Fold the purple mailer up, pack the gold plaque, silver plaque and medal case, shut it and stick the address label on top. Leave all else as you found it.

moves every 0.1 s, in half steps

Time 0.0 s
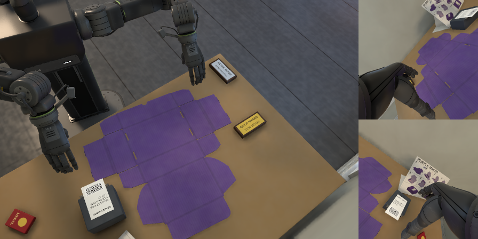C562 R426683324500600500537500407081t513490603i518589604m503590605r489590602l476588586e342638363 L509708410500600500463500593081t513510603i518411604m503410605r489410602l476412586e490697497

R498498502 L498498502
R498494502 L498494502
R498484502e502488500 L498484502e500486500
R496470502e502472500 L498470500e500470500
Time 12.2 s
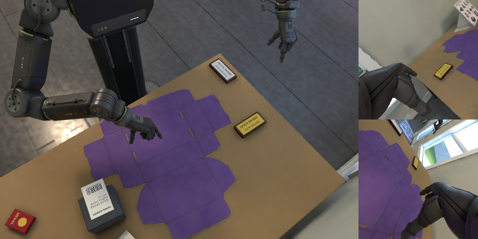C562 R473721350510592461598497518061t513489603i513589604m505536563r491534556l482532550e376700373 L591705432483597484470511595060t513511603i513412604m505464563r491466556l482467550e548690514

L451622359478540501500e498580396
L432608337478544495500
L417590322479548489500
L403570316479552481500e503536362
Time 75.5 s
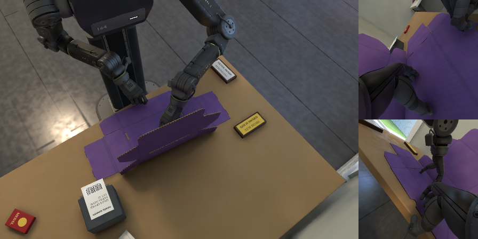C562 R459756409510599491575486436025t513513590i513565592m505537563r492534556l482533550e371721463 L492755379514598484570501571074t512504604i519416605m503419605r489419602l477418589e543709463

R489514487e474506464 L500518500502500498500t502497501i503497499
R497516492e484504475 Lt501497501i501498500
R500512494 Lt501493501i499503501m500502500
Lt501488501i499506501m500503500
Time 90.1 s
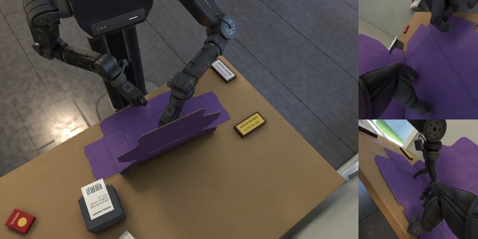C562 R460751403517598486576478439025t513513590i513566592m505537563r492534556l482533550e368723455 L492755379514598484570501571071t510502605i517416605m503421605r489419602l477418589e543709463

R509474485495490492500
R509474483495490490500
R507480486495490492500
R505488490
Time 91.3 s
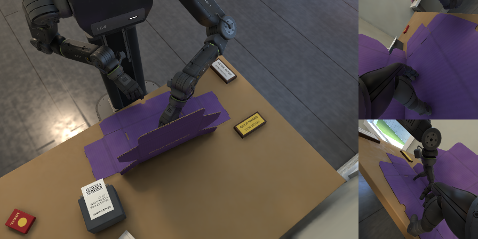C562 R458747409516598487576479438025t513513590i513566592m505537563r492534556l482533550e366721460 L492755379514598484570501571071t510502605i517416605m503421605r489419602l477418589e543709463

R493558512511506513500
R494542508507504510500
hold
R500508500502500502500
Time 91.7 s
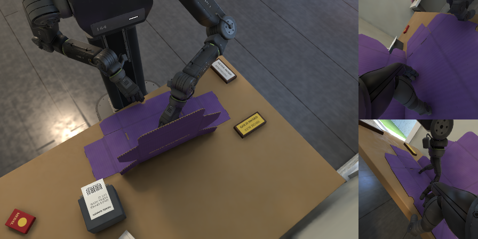C562 R456754411510599490575486436025t513513590i513566592m505537563r492534556l482533550e367720462 L492755379514598484570501571071t510502605i517416605m503421605r489419602l477418589e543709463

hold
hold
hold
R502506494
R503510490
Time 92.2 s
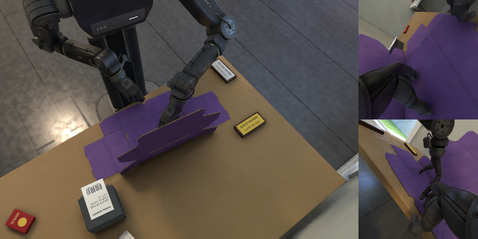C562 R457754410510599491576486436025t513513590i513566592m505537563r492534556l482533550e367720462 L492755379514598484570501571071t510502605i517416605m503421605r489419602l477418589e543709463

R505514488
R505516488
R505518490
R502520492
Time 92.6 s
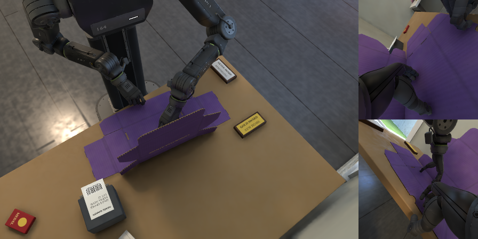C562 R457757409510599491576486436025t513513590i513566592m505537563r492534556l482533550e368721460 L492755379514598484570501571071t510502605i517416605m503421605r489419602l477418589e543709463

R502514494
hold
hold
hold
R500504498
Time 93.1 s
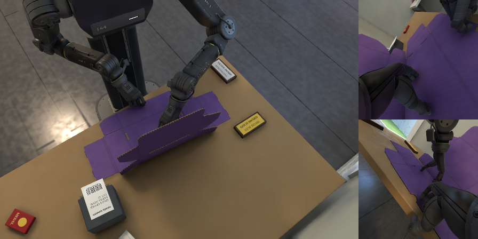C562 R457758408511599491576486436025t513513590i513566592m505537563r492534556l482533550e368721460 L492755379514598484570501571071t510502605i517416605m503421605r489419602l477418589e543709463

R500504498502502498500
R500504498
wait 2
R500502498500500502500
R500504498500498502500
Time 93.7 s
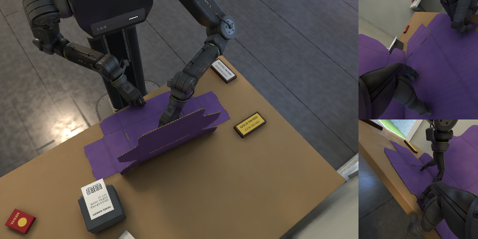C562 R457759409511599491575486435025t513513590i513566592m505537563r492534556l482533550e368721460 L492755379514598484570501571071t510502605i517416605m503421605r489419602l477418589e543709463

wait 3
R502504498
hold
hold
R504504494
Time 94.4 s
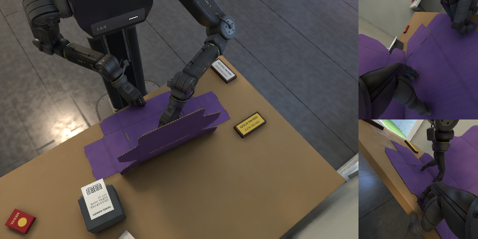C562 R457759408511599491576486436025t513513590i513566591m505537563r492534556l482533550e368721460 L492755379514598484570501571071t510502605i517416605m503421605r489419602l477418589e543709463

R507506488
R509506483
R509504481
hold
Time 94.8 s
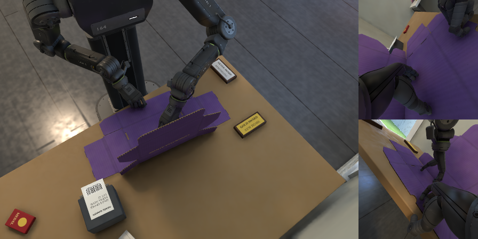C562 R459759407511599491576486436024t513513590i514563590m505537563r492534556l482533550e369723458 L492755379514598484570501571071t510502605i517416605m503421605r489419602l477418589e543709463

Ri499503502
hold
Rt499501500i499503502
Ri499504502
R502506494
hold
Rt498502500i499504502
hold
Rt498502499i499505502
R502504496
R502500494
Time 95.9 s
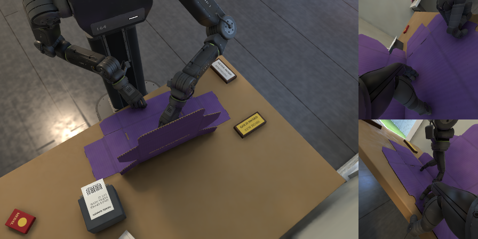C562 R459759406511599491576486436026t514513591i513565591m505537563r492534556l482533550e370723458 L492755379514598484570501571071t510502605i517416605m503421605r489419602l477418589e543709463

R502496494t498502499i499505502
R502494492
R502492492t498503499
R502490492i500499499
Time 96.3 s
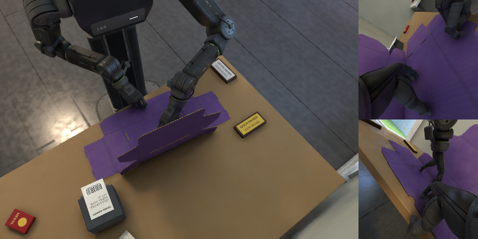C562 R459758406511599491576486436028t514512591i512569593m505537563r492534556l482533550e370723458 L492755379514598484570501571071t510502605i517416605m503421605r489419602l477418589e543709463

R504488492498500500500t498503498i501497499
R504486492498500498500i501496499
R502488494496500498500t501499500
R502488494496500496500
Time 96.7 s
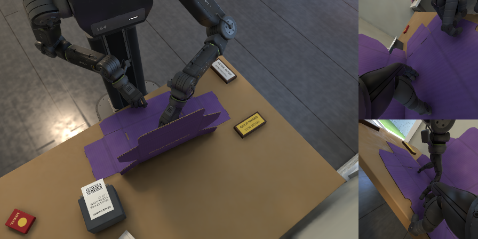C562 R459756405511599490575485436024t512515590i513566592m505537563r492534556l482533550e370723457 L492755379514598485570501571071t510502605i517416605m503421605r489419602l477418589e543709463

R502486492496498496500
R505482490496498494500
R505480490496496494500
R505480490494494494500
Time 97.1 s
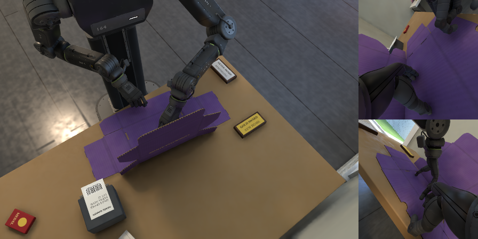C562 R460753404515598488576480438025t513514590i513565592m505537563r492534556l482533550e369723457 L492755379514598484570501571071t510502605i517416605m503421605r489419602l477418589e543709463

R507478488494492494500
R507476486495492492500
R509474485495490492500
R509474483493490490500
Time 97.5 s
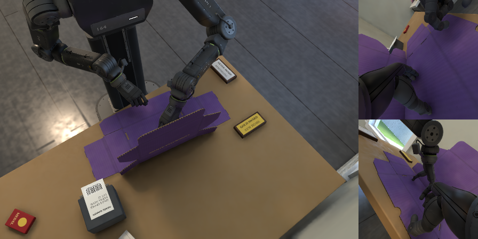C562 R461748402520597485578475443025t513514590i513565592m505537563r492534556l482533550e368724453 L492755379514598484570501571071t510502605i517416605m503421605r489419602l477418589e543709463

R509480487495490492500
hold
R502496494
hold
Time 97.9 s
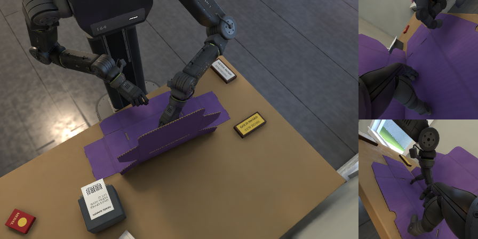C562 R462746401524596484579471446025t513514590i513565592m505537563r492534556l482533550e366724450 L492755379514598484570501571071t510502605i517416605m503421605r489419602l477418589e543709463

hold
hold
R495516510506506506500
R491530519511512515500
R488540527515518519500
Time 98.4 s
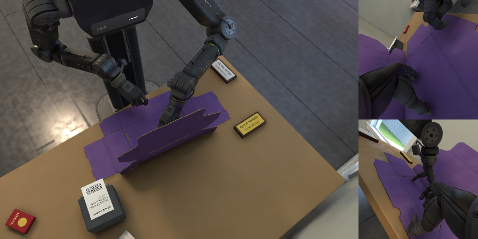C562 R461749403519597486578477442025t513514590i513565592m505537563r492534556l482533550e367724452 L492755379514598484570501571071t510502605i517416605m503421605r489419602l477418589e543709463

R488540527515518519500e524496538
R491530519511514515500e513498521
hold
hold
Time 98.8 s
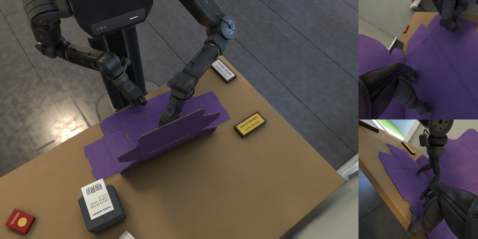C562 R459754406511599491575486435025t513514590i513565592m505537563r492534556l482533550e370723457 L492755379514598484570501571071t510502605i517416605m503421605r489419602l477418589e543709463

hold
hold
R502506496
R504512494
R504516492
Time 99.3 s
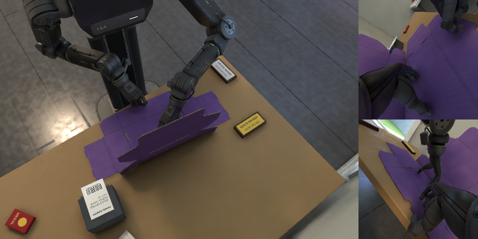C562 R460755406510599491575486435025t513514590i513565592m505537563r492534556l482533550e370723457 L492755379514598484570501571071t510502605i517416605m503421605r489419602l477418589e543709463

R505518490
R503520490
R502520492
R502514494
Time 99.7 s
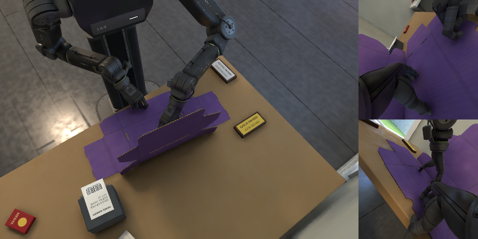C562 R460758405510599491575486435025t513514590i513565592m505537563r492534556l482533550e371724456 L492755379514598484570501571071t510502605i517416605m503421605r489419602l477418589e543709463

hold
hold
Rt501500501
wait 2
R502504492
R505504488t501499500
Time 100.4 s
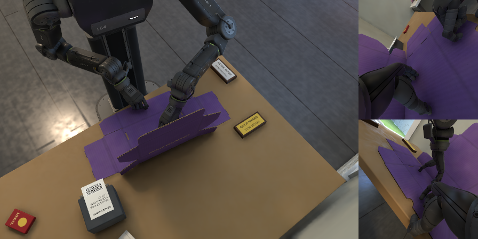C562 R460758404510599491575486435025t514513591i513565592m505537563r492534556l482533550e371724455 L492755379514598484570501571071t510502605i517416605m503421605r489419602l477418589e543709463

R507504482
R509504483
R507504486
hold
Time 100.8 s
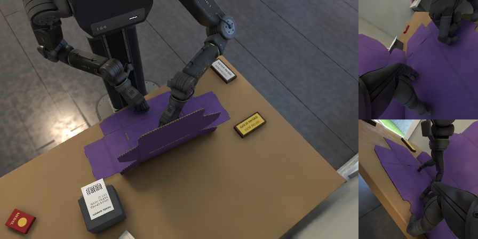C562 R461758402510599491575487435026t514512590i513565592m505537563r492534556l482533550e373725453 L492755379514598484570501571071t510502605i517416605m503421605r489419602l477418589e543709463

Rt499501500
hold
hold
R502504494
R502504492
Rt498501500
hold
hold
Rt497502500
R502504494
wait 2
R502502494t497503500
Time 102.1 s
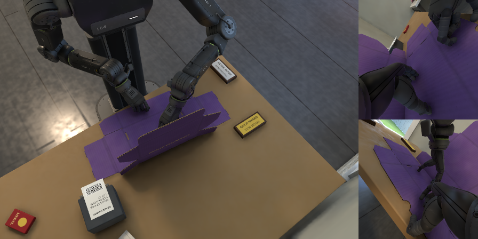C562 R462758402510599491575487435026t514512591i513565592m505537563r492534556l482533550e373725453 L492755379514598484570501571071t510502605i517416605m503421605r489419602l477418589e543709463

R502500494
R502496494
R502494492t497504499
R502490492498498498500
R502488492t497504499
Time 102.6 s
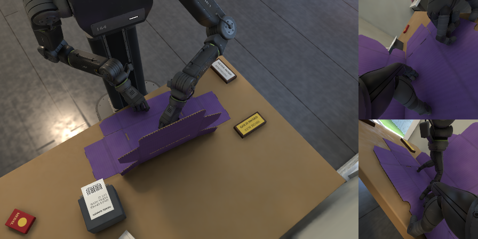C562 R462757402511599491575486435026t513512591i513565592m505537563r492534556l482533550e373725453 L492755379514598485570501571071t509501605i516416605m503421605r489419602l477418589e543709463

R502486492496498496500
R504484492496500496500t498504498
R504484492496498494500t498505498
R505480490494498494500
